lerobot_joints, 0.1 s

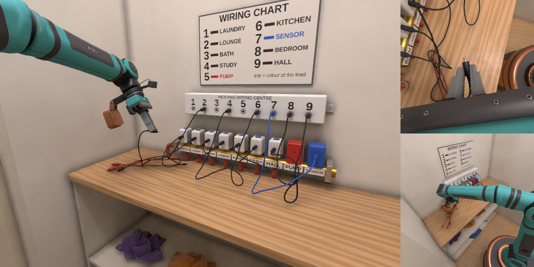R joints -12 7 96 -29 85 -95, 706 30 194, 0 -49 -87, -93 -32 18, 12. Camera 80 -456 366, 88 41 -25, 42 -91 -2
{"j1.pos": -12.1, "j2.pos": 6.5, "j3.pos": 95.9, "j4.pos": -28.5, "j5.pos": 85.1, "j6.pos": -95.2, "grip.pos": 11}

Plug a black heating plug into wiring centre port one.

{"j1.pos": -9.5, "j2.pos": 5.6, "j3.pos": 91.6, "j4.pos": -31.9, "j5.pos": 76.3, "j6.pos": -129.6, "grip.pos": 0}
